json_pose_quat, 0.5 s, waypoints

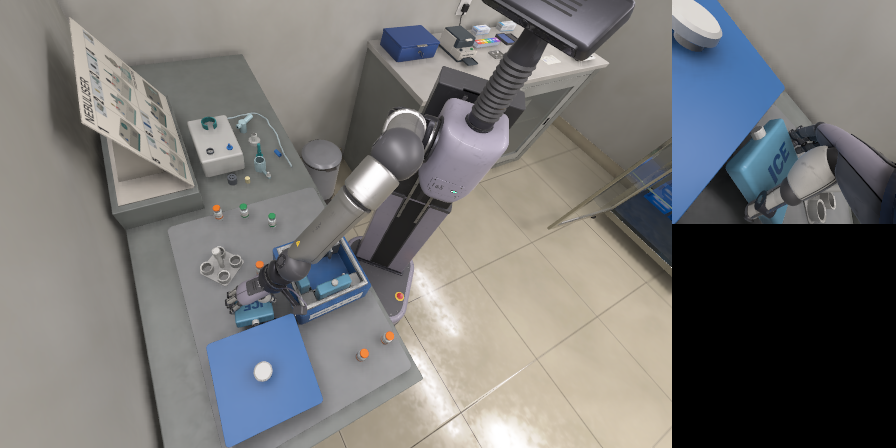R 545 -362 59, -4 -2 -100, 57 -82 0, 81, tips 13 -10 103, 18 90 104, 3 87 105, -10 87 102. Base. Camera 738 -199 806, -55 -5 -83, -31 94 15
{"arm": {"position": [0.545, -0.362, 0.059], "rotation": [0.006, 0.953, 0.301, -0.023], "gripper": 0.081, "thumb": [0.013, -0.010, 0.103], "index": [0.018, 0.090, 0.104], "middle": [0.003, 0.087, 0.105], "ring": [-0.010, 0.087, 0.102]}, "base": [0.000, 0.000, 0.000]}

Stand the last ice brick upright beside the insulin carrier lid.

{"arm": {"position": [0.544, -0.367, 0.072], "rotation": [-0.066, 0.918, 0.356, 0.163], "gripper": 0.071, "thumb": [0.010, 0.015, 0.107], "index": [0.018, 0.077, 0.107], "middle": [0.004, 0.079, 0.106], "ring": [-0.010, 0.082, 0.103]}}
